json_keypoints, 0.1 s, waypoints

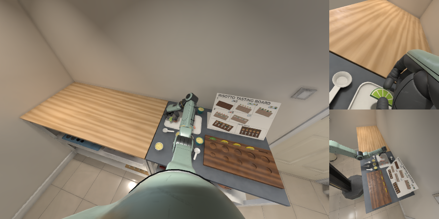R 670 123 55, -16 4 -99, 11 99 3, 9, tips 22 36 129, 24 74 130, 8 53 82, -13 49 74. Base. Camera 107 21 787, 66 18 -73, 26 -96 0
{"arm": {"points": [689.3, 118.2, 172.9, 668.3, 109.0, 54.2, 671.4, 137.7, 54.9], "thumb": [22.2, 35.6, 128.7], "index": [23.7, 74.4, 130.3], "middle": [8.3, 52.5, 81.8], "ring": [-13.5, 48.8, 73.5]}, "base": [0.0, 0.0, 0.000]}

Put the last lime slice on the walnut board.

{"arm": {"points": [649.1, 50.7, 209.1, 627.7, 50.4, 90.7, 633.7, 69.4, 91.2], "thumb": [22.2, 38.5, 127.8], "index": [24.2, 70.7, 129.3], "middle": [8.3, 52.5, 81.5], "ring": [-13.5, 50.3, 71.4]}, "base": [0.1, 0.0, 0.000]}
